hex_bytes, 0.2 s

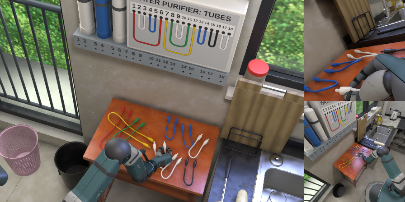R 130 1629 1024, 4 42 91, 100 3 -5, 0, tips 15 39 124, 16 63 125, 7 44 68. Base. Camera 1649, 3 78 63, 100 -4 0

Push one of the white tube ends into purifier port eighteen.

86E8017D2800800800FFD8007BF81A7F484081A8018017DD800800800
